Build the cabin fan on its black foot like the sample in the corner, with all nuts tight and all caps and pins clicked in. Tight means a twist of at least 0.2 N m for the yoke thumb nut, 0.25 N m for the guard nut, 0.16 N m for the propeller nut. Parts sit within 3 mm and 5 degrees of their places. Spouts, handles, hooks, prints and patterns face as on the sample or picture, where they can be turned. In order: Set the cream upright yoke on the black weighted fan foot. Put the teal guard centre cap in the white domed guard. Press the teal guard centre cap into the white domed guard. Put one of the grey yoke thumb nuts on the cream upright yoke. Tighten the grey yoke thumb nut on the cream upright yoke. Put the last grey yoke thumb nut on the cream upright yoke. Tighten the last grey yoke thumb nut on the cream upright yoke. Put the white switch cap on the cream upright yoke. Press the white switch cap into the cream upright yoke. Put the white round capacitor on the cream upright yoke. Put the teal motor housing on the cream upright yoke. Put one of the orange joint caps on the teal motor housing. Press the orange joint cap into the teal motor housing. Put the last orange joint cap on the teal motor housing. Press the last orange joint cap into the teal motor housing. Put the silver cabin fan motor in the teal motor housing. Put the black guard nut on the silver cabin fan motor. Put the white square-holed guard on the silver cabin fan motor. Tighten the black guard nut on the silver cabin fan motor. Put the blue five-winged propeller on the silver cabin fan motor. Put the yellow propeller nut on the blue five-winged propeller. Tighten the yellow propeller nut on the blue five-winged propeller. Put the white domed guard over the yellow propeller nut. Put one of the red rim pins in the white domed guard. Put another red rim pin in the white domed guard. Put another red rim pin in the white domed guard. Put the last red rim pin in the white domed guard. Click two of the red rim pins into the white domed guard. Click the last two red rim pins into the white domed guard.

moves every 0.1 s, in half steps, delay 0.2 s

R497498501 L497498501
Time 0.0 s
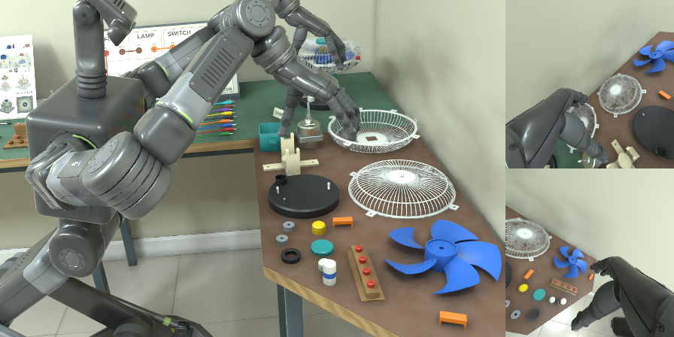C528 R522595460500600500599500488096t515488623i521606624m504606625r487607622l472604602e450586413 L531597556500600500401500512096t515512623i521394624m504394625r487393622l472396602e479586623

hold
Li501500500r500511501l500502501
Li502500500m501500500r500542494l502524507
Li502500500m502500500r502563467l506554496
Lr503549448l507560468
Ll505537455
Ll501510466
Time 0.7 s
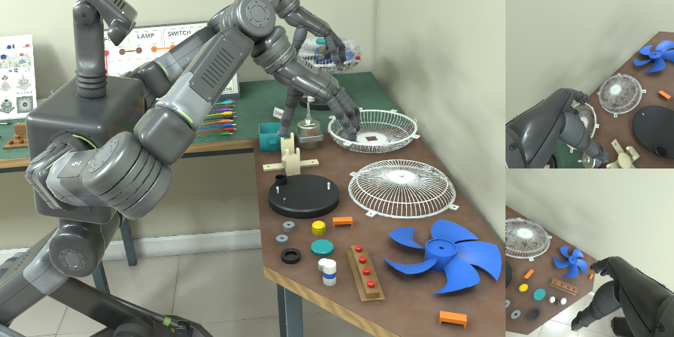C528 R522595460500600500599500488096t515488623i521606624m504606625r487607622l472604602e450586413 L531597556500600500401500512096t515512623i523395624m506394625r489458589l477452596e479586623

hold
Lr500500498l500498495
Lr500499496l501499497
Ri501500500r500489501l500498501
Ri502500500m501500500r500458494l502476507 Lr500500498l500500499
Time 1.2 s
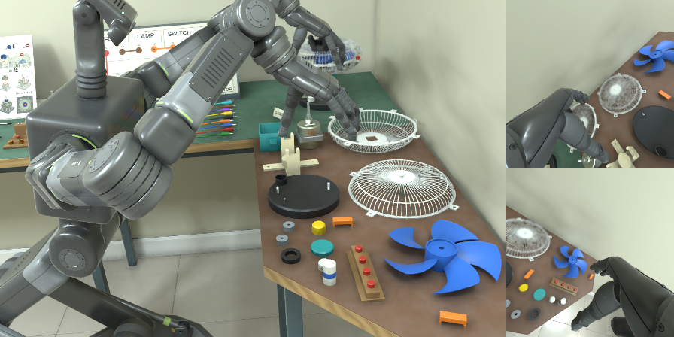C528 R522595460500600500599500488096t515488623i521606624m504606625r487607622l472604602e450586413 L531597556500600500401500512096t515512623i523394624m506394625r490460569l479461561e479586623

Rm502500500r502437467l506446496 Lr500500499
Rm502500500r503451448l507440468
Ri501500500l505463455
Rl501490466
hold
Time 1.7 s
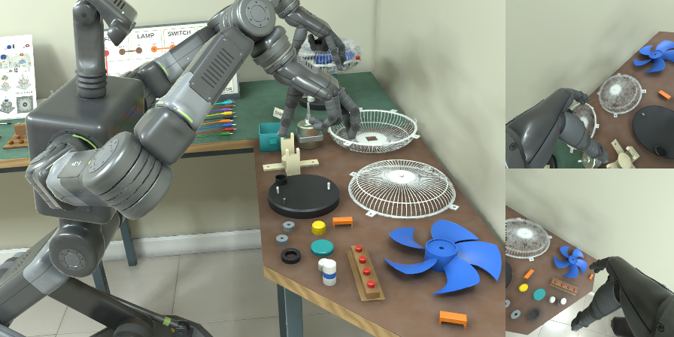C528 R522595460500600500599500488096t515488623i523605624m506606625r490540574l479538576e450586413 L531597556500600500401500512096t515512623i523394624m506394625r490460566l479461560e479586623

Rr500500498l500502495
R497492501r500501496l501501497 L497492501
R496478500r500501496e501490503 L496478500e508502493
R493462501499500497500r500500498l500500499e497476505 L493462501499500497500e509496486
R493450501r500500499e496466509 L493450501e508486484
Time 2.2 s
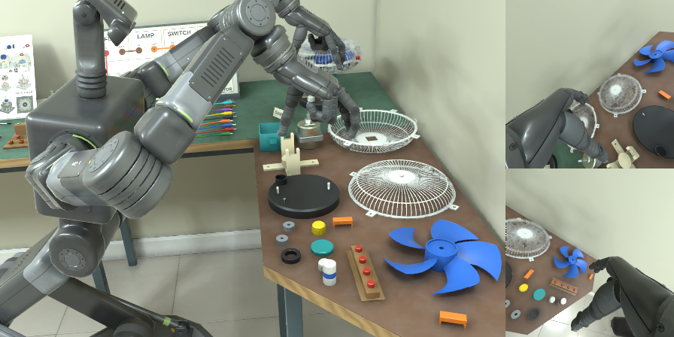C528 R522594460500600500599500488096t515488623i524605624m506606625r490540567l479539560e450585413 L531595556500600500401500512096t515512623i523394624m506394625r490460566l479461560e479586622

R496452500e499466511 L495452502e507484481
R497450501e498458510 L498450499e502472481
R497452501e494456508 L500454500e498468486
R497454501e494456508 L498454499e498468486
R500454500e494456508 L497454501e497468488
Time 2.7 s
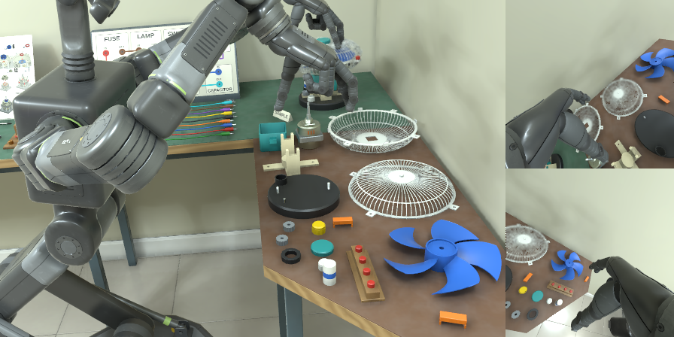C528 R521581460501600499599499488096t515488623i524605624m506606625r490540566l479539560e449575415 L530582556501600500401501512096t515512623i523394624m506394625r490460566l479461560e480580618

R500462500e493460506 L499462502e498470490
R500464500e496462505 L500464500e498472490
R500460500e495460506 L500462500e499470488
R499462502e496462505 L500462500e499472488
R499462502e497462505 L498462499e500474487
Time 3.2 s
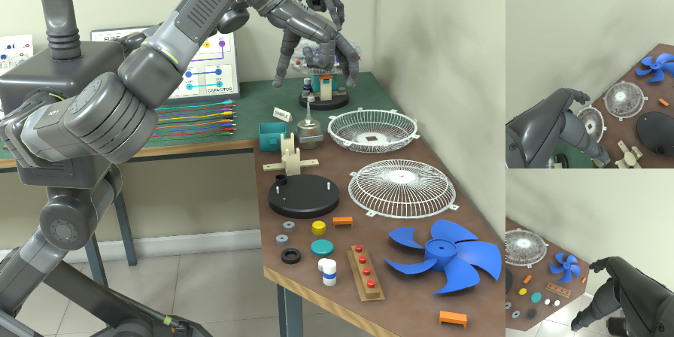C528 R521570460501600500599499488096t515488623i524605624m506606625r490540566l479539560e447563417 L531571556501600500401501512096t515512623i523394624m506394625r490460566l479461560e479571615

R500458500500500500500e497460505 L500458500500500500500e502472486
R500464500e496462503 L499464502e502476486
R500478500e497472501 L499478502e504490486
L500492500e508504488
R498498499502500501500 L500500500502500501500
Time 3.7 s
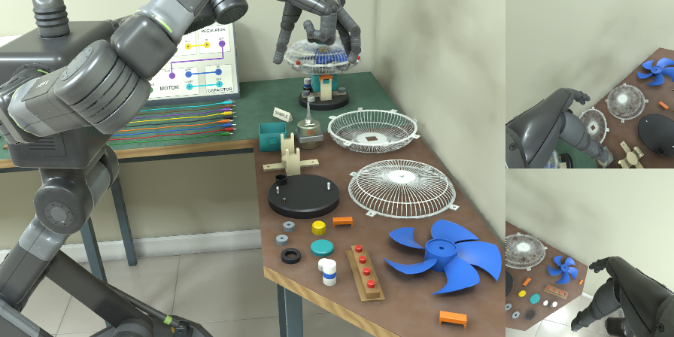C528 R522562460501600500599499488096t515488623i524605624m506606625r490540566l479539560e446554418 L531563556500600500401500512096t515512623i523394624m506394625r490460566l479461560e479566612

hold
R497496501500500500500 L497494501500500500500
hold
hold
B501500505
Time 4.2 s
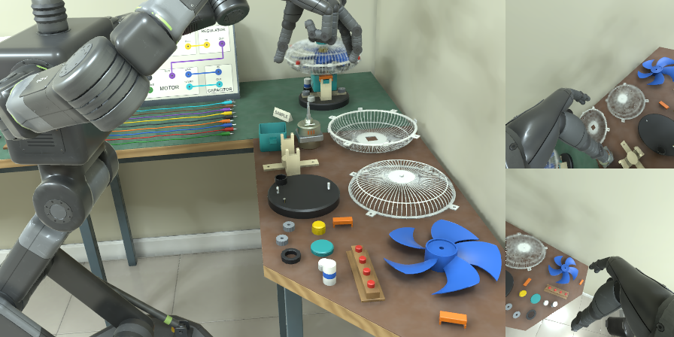C528 R522562460500600500599500488096t515488623i524605624m506606625r490540566l479539560e446554418 L532563556500600500401500512096t515512623i523394624m506394625r490460566l479461560e480567611

R497496501 B502501518
B503502534
B505503549
B507504560
B507505566
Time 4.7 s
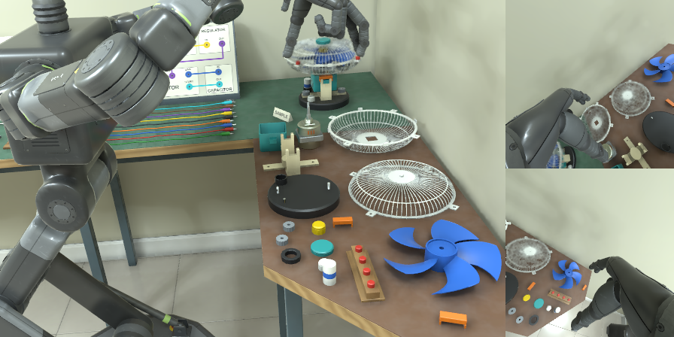C528 R529562473500600500600500498096t515488623i524605624m506606625r490540566l479539560e458554424 L530563569500600500400500502096t515512623i523394624m506394625r490460566l479461560e473567619

B507504566
B507504562
B506503553
B504503539
B502501523
